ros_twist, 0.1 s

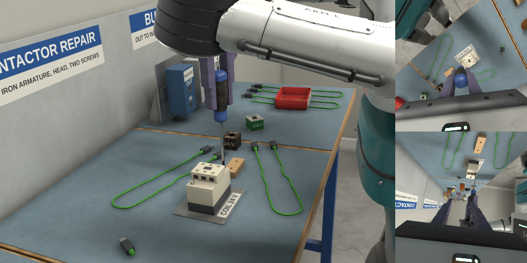R 431 -145 260, 17 89 -43, -98 19 0, 55. L 396 -3 212, 0 0 -100, 62 78 0, 29. Base. Camera 218 734 478, 27 -88 -40, -96 -26 -7

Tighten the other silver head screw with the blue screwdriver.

right_twist: {linear: {x: 0.000, y: 0.000, z: 0.000}, angular: {x: 0.00, y: 0.00, z: 0.00}}
right_gripper: {position: 0.055}
left_twist: {linear: {x: 0.000, y: 0.000, z: 0.035}, angular: {x: -0.01, y: 0.00, z: 0.16}}
left_gripper: {position: 0.000}
cmd_vel: {linear: {x: 0.000, y: 0.000}, angular: {z: 0.00}}
